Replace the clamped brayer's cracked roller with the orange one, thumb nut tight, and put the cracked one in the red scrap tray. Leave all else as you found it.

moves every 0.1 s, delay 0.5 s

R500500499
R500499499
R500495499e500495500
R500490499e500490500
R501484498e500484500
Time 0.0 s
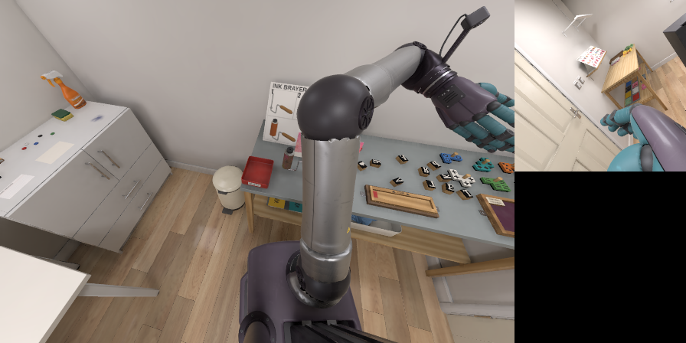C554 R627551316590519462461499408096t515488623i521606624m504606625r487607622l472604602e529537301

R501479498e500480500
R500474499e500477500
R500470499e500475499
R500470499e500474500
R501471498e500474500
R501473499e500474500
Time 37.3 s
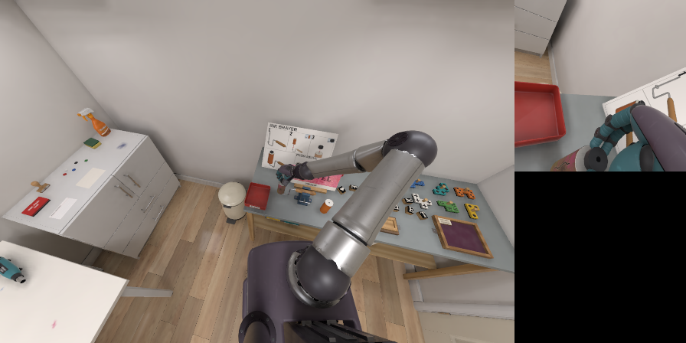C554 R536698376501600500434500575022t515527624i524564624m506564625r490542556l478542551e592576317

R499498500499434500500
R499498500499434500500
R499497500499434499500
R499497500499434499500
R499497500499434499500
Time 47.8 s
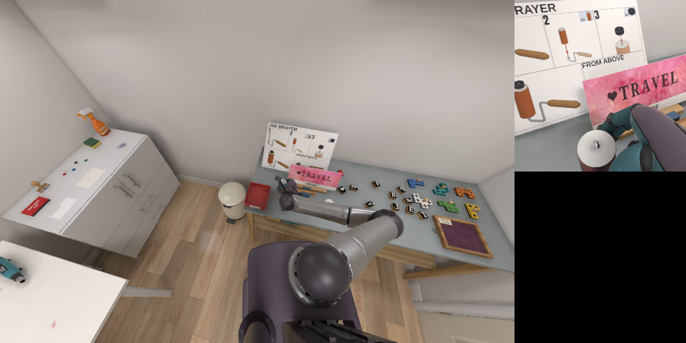C554 R537709376464579550581500559035t515520624i523570625m506572625r490540561l479540555e611645297

R498453499r500501499l500501498e504478504
R492462498500499500500
R484472497
R473482495r499501499
R462489493500499499500
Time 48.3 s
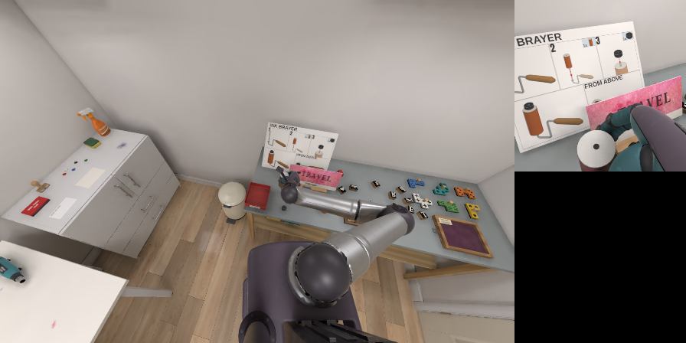C554 R537690376464579550581500559035t515520624i524569625m507572625r490541558l479540553e614637298

R452497492499499499500e467512543
R446504492499499499500e458518546
R446515491499499499500e455521543
R451525491e456523535
R461538493499499499500e463525524
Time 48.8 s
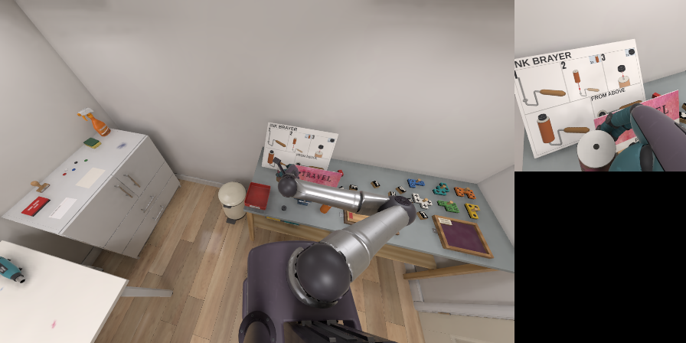C554 R531676375464579549580500560035t515520624i524569625m507572625r490542556l478541551e612630303

R471547495e470523515
R482552496499498499500e478509513
R490552497e484505510
R496545498e489505506
R499535498e492502505
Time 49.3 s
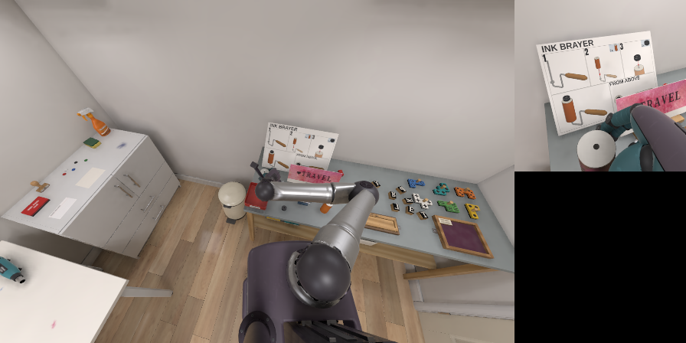C554 R509682372464580547579500561035t515520624i524569625m507572625r490542556l478541551e596637321

R501520499
R501509499
R501502499
R500499499499500500500
hold
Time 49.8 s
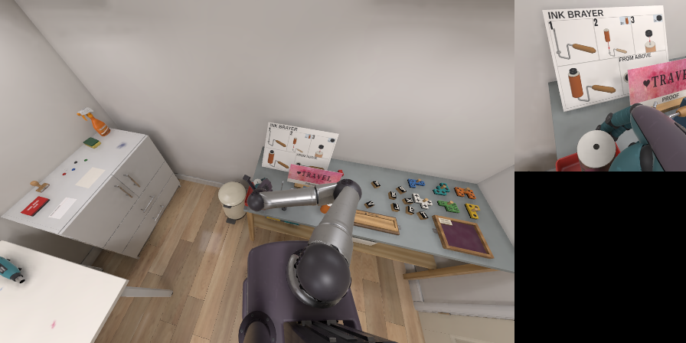C554 R502704371464581546578499562035t515520624i524569625m507572625r490542556l478541551e586643326

hold
R501510498501500501500
R501520498501500503500e498502501
R502526498e494498505
R501525499e492498506
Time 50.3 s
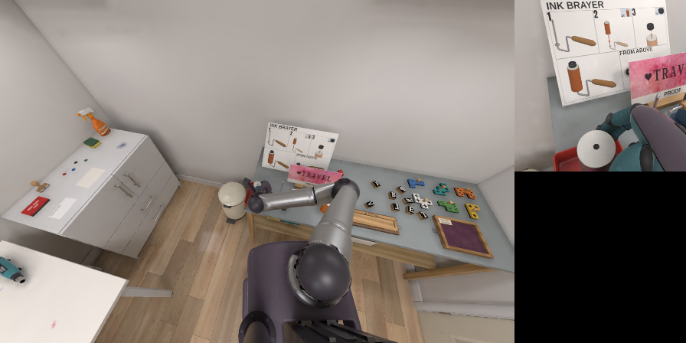C554 R502708371464582546578500562035t515520624i524569625m507572625r490542556l478541551e584643327

R501520499t503529491i498486496m499486496e494502503
R501514499
R501508498
hold
hold
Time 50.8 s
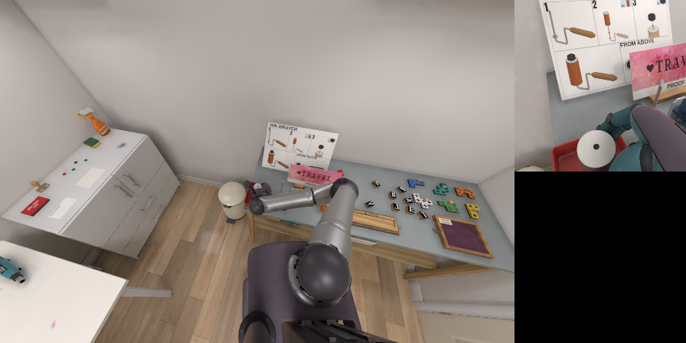C554 R502714371462580546578501562035t515520624i524569625m507572625r490542556l478541551e584643328

hold
R500500499500502500500t501515497i499493498m500493498e495499503
R500500499500505500500t499500500i499500500m500499500e491498506
R500499499500506500500t500498500i500502500m500502500e489496508
R500497499500505500500t500496500i500504500m500504500
R500490499t500492500i500511500m500510500r500499502l500499501e495492506
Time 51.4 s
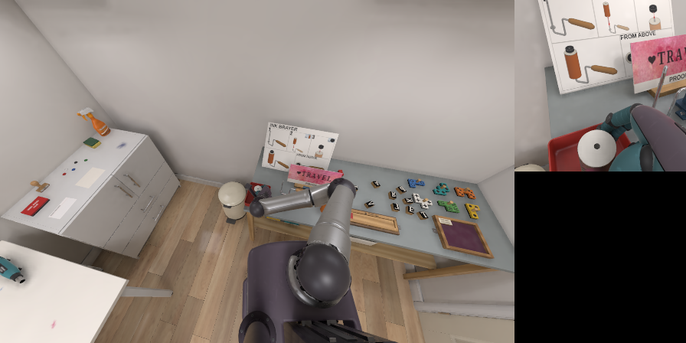C554 R502719370462580546578501562035t515521624i524570625m506572625r490542556l478541551e582644329

R500483499t500488500i500515500m500514500r501497503l501497503
R500477499t500492500i500511500m500509500r500498506l501498505
R501472499i500505500r500499504
R505464498r500500503
R510456497501501500500t500501500r500500502l500501503e516477498
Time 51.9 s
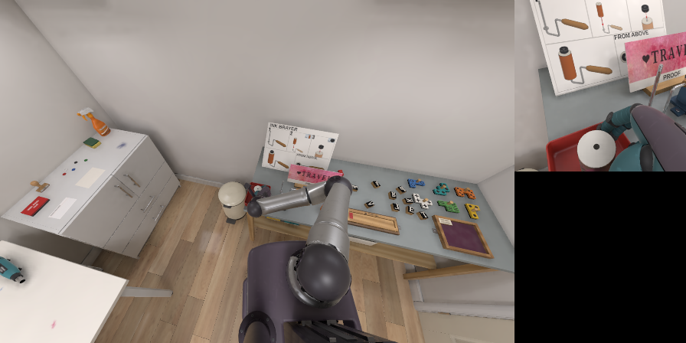C554 R502719370465580548582501557042t515517624i524573625m506575626r490542556l478541551e579643331

R523454494t500501500r500500502l500500504e528474490
R537458491r500500502l500500503
R550469487500501500500r500500502
R558479485r500500502
R562489484500501500500e552469455
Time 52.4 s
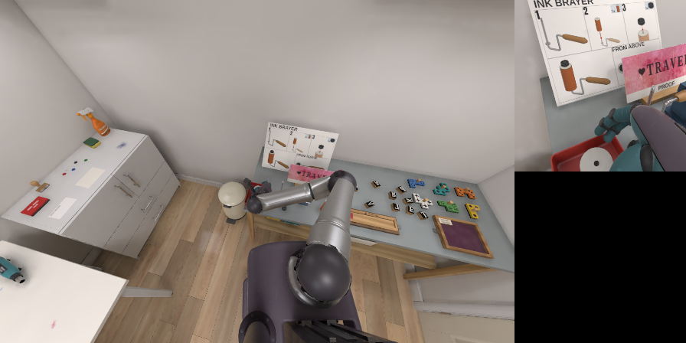C554 R503707370465580549582501557063t515507624i524586626m506586626r490540562l479539556e580637332

R564495484e550471448
R564498483e546470445
R563499483500501500500e539469442
R563499483e535466438
R563500483e528465437
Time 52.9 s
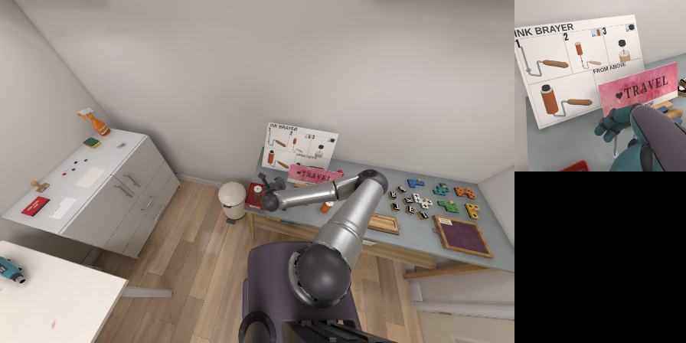C554 R522693366466580549583501556063t515508624i524586626m506586626r490540565l478539559e597624324

R564500483500501499500e524465435
R563499483e517466436
R563499483e511468437
R563500484e506471440
R563503484500501500500
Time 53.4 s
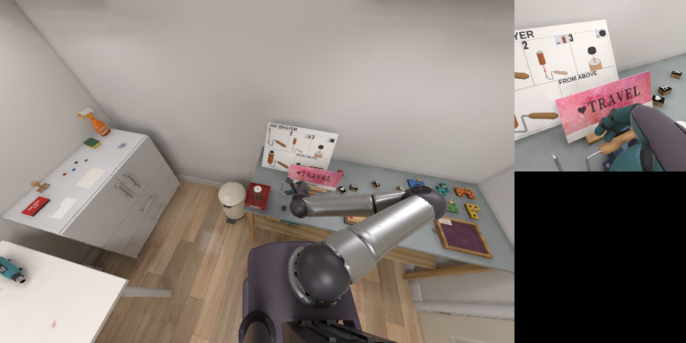C554 R549692360467580550584501555063t515508624i524586626m506586626r490540566l478539559e616610299

R563507484
R558517485
R551526486500501500500
R535532490
R520531494
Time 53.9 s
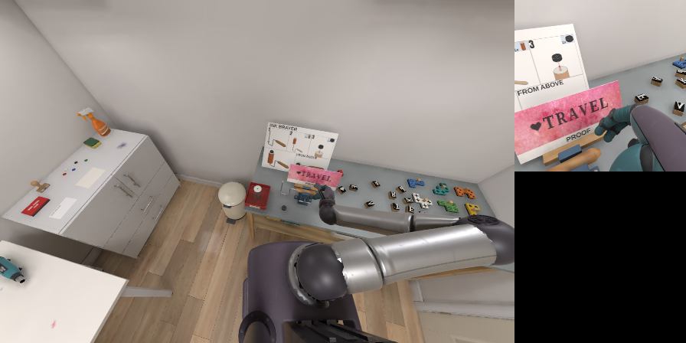C554 R577692353468580550584500554063t515508624i524586626m506586626r490540566l478539559e623596272

R507522498
hold
hold
hold
hold
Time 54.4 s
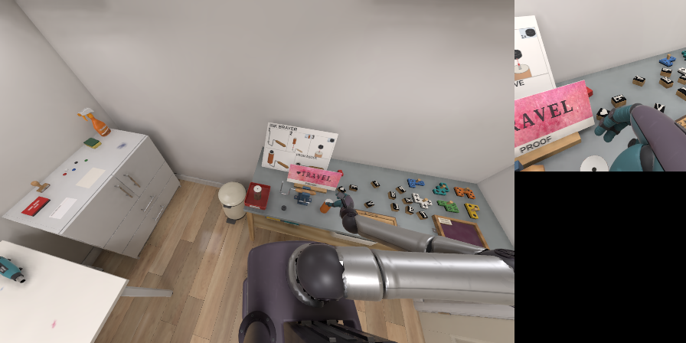C554 R599702348468580551585501553063t515508624i524586626m506586626r490540566l478539559e624596255

hold
hold
R499499500
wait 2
R496508504501501500500t500505500i500495500m500495500e502513502
R494518508e503524507
R493526509t500505500m500495500e503532508
R495529507t500504500i500495500m500494500
R497528504t500504500i500495500m500494500
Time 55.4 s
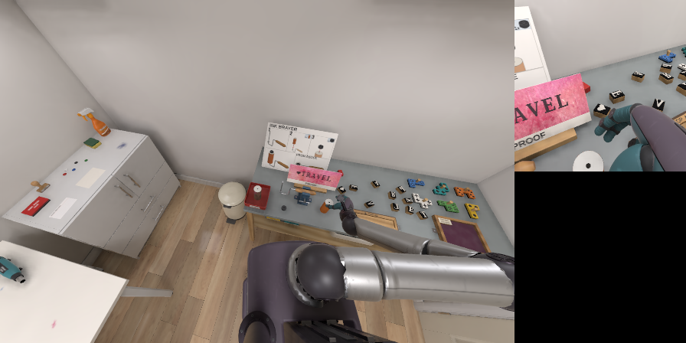C554 R600706348468580551585500553063t515508624i524586626m506586626r490540566l478539559e625602254

R498524501t500504500i500495500m500494500
R499516499t500504500i500494500m500494500
Rt500504500i500494500m500494500
Rt500499500i500494500m500499500
Ri500494500
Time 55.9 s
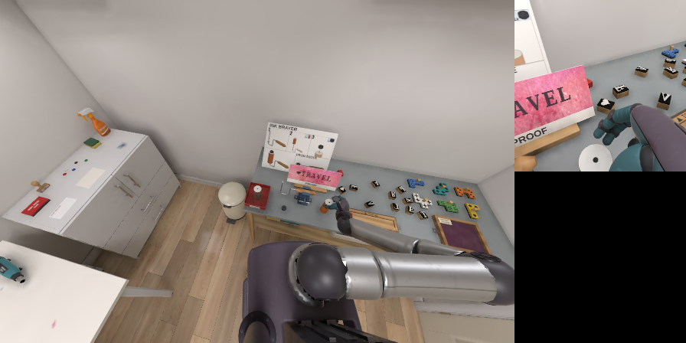C554 R599713350468580552585500552051t515514624i524580626m506580626r490540566l478539559e626611256

Rt500505499i499497499m500496498
Rt501517497i499494498m500491497r500501498l501500498
Rt502526494i498490497m500487496r500500497
Rt501521496i499491498m500489497l501500497
Rr500500497
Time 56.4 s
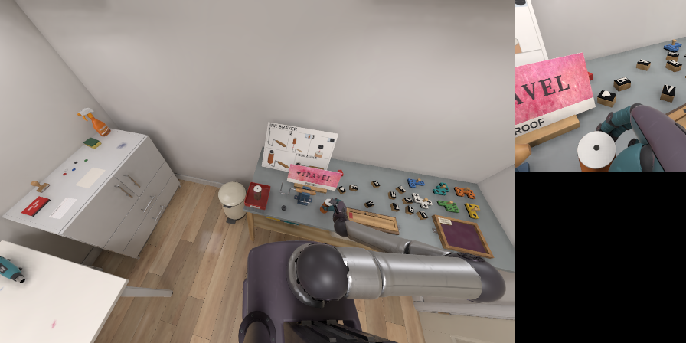C554 R599720351469580552585500552041t515517624i524571626m506574626r490540566l478539559e626617257

R499499500m499489497r500500497l500500498
R499495500l500500498
R499490500r500500497l500501498
R499484500
R499478500r500501497l500501498
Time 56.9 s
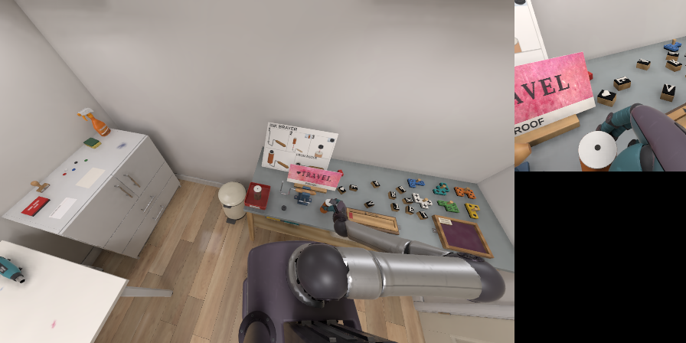C554 R598720351468580552585500552037t516519624i524570625m507572625r490540563l479539557e626617257

R499466500500499499500t502521496i499491498m500488497l500501498
R496454501t502524494i499489497m500487496l500501498e497456500
R489445504500498499500t502526493i498488497m500485495r500501499l500501498e494446505
R480442507499498499500t502528493i498487497e490443513
R467446512r499501499
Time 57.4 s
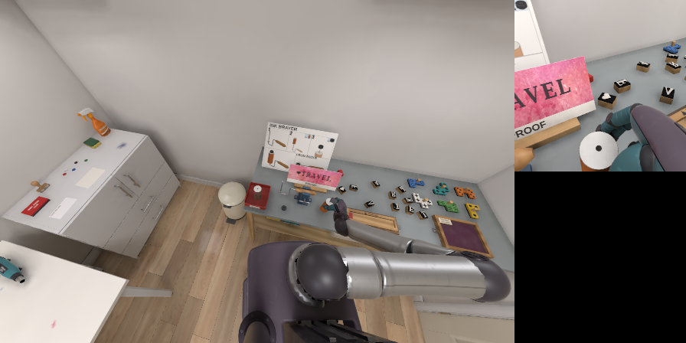C554 R598716351469580552585500552037t515519624i524570625m506572625r490540559l479540554e626615257

R456454517499498500500r499501499
R447466522499498500500
R442476524499498499500
R439484525499498499500e486497560
R438489525499498499500e485505561
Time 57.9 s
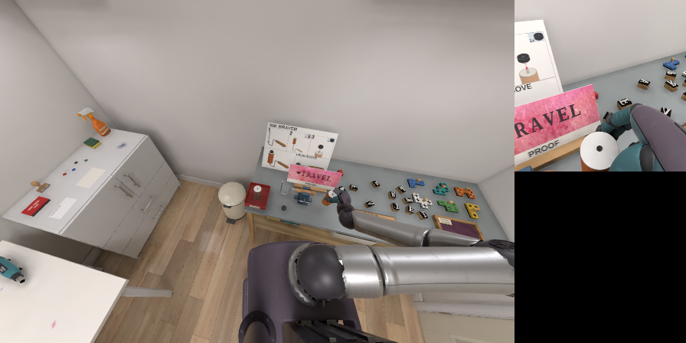C554 R594696352469580551584499554036t515520624i524569625m506572626r490541557l478542551e624596259

R438491526500498500500
R437492526500498500500
R438492525500498500500
R441492524499498499500e469509555
R450493519
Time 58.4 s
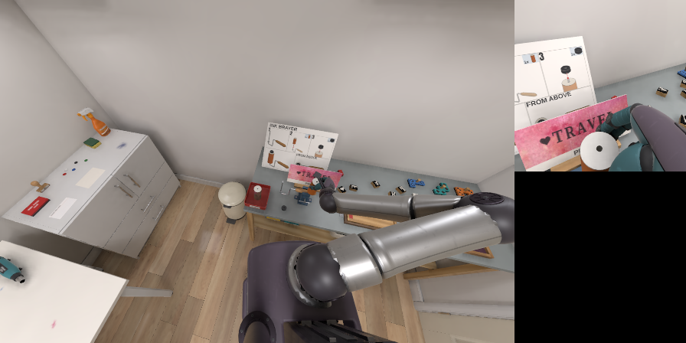C554 R571683362468581549583499556036t515520624i524569625m506572626r490542556l478542551e618583279

R461494514
R477496508500499500500
hold
hold
hold
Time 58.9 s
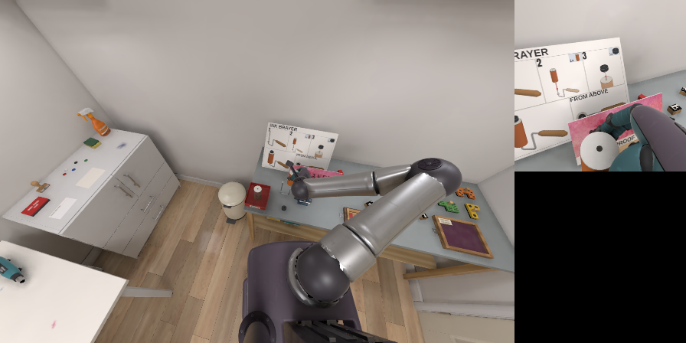C554 R545680373467582547581499558036t515520624i524569625m506572626r490542556l478542551e608587306

hold
R500499499
hold
R501499498
hold
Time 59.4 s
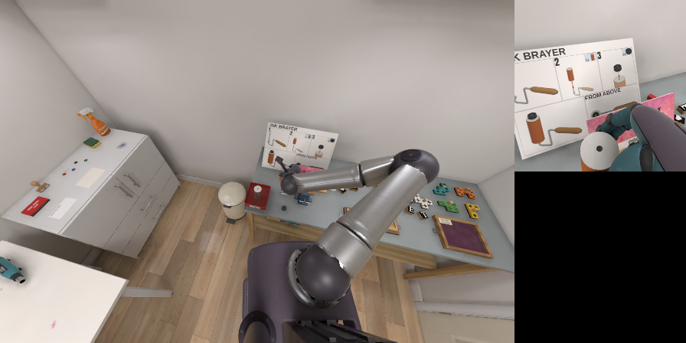C554 R537679376467582546581499559036t515520624i524569625m506572626r490542556l478542551e602588314

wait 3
R499501499498500500500
R498502500497500500500
R498504500497500500500
R499505500
R500506499
R500507499
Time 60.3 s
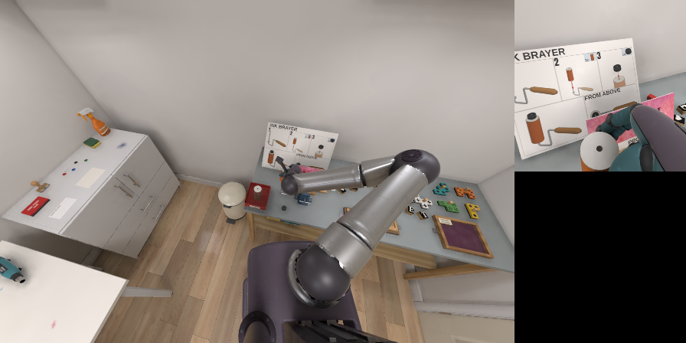C554 R537679376467582546581499559036t515520624i524569625m506572626r490542556l478542551e602588314

R500508498
R500510499
R500515499
R500521499e500520507
R500528498t503527492r500501499e500527508
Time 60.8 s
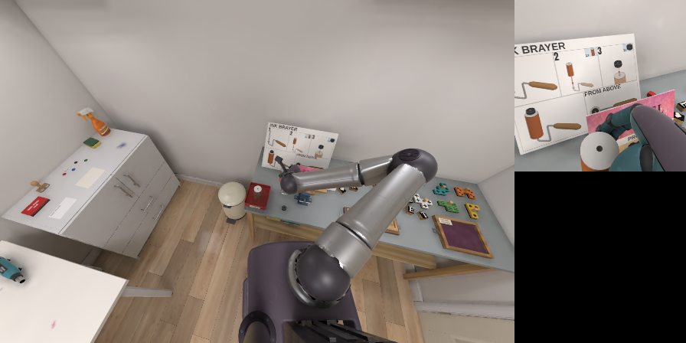C554 R537681376467584544581501559036t515520624i524569625m506572626r490542556l478542551e601589315

R500534499e499531509
R500537499e496532510
R500537499e495533509
R500534498e496529507
R500531498e495527506
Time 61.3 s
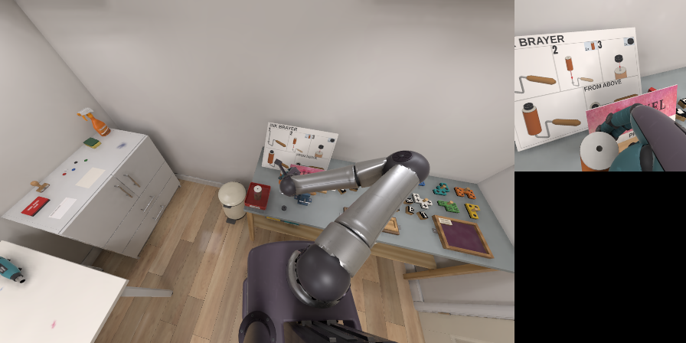C554 R537687376467584544581501559036t515520624i524569625m506572626r490542556l478542551e601594317

R500524499e498520505
R500516499
R500508499
hold
hold
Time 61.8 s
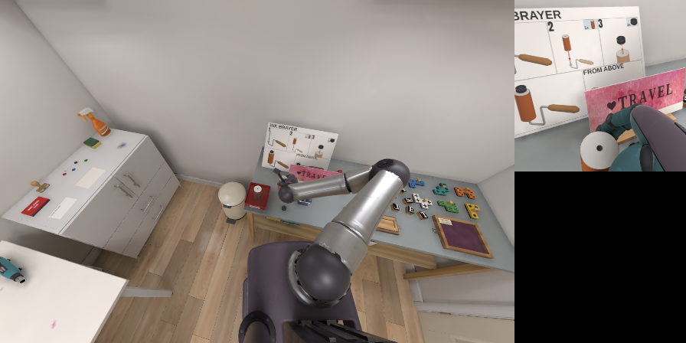C554 R537703376467584544581501559036t515520624i524569625m506572626r490543556l478542551e600607321

R500500499500497500500t502521495i499491498m499488496
R500500499500495500500t500507499i499497499m500496499
R500499499500494500500t500499500i500501500m500501500
R500497499t500497500i500503500m500503500
R500490499500497500500t500496500i500505500m500505500
